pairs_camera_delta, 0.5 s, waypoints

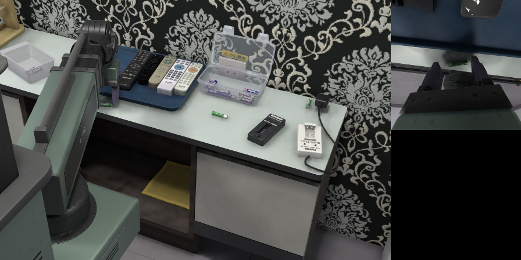R -246 -89 1483, -3 79 61, 100 5 -2, 60. Camera 869, 3 -79 -61

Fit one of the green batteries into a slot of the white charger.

position x=+0 y=+12 z=+9 grip=-19
